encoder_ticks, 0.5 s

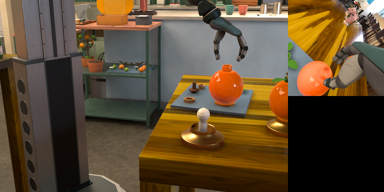R joints -27 73 87 -17 0, 593 292 182, 0 0 -100, 89 46 0, 54, tips 15 13 124, 24 82 126, 6 82 125. Torso joints 932. Camera 1203 -741 409, -67 68 -30, 71 70 -1
1737,2876,3035,1860,2048,54,15,13,124,24,82,126,6,82,125,932

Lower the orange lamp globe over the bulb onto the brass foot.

1736,2921,3000,1850,2050,54,15,12,124,24,82,125,6,81,125,932
